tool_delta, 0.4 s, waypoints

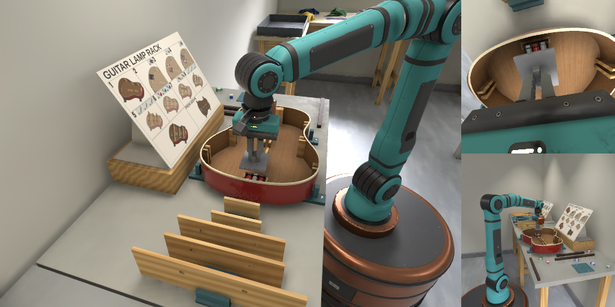R 56 438 575, 0 100 0, -96 0 28, 11. Camera 549, -1 60 80, 100 2 0

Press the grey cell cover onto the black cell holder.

R507500558500500502489
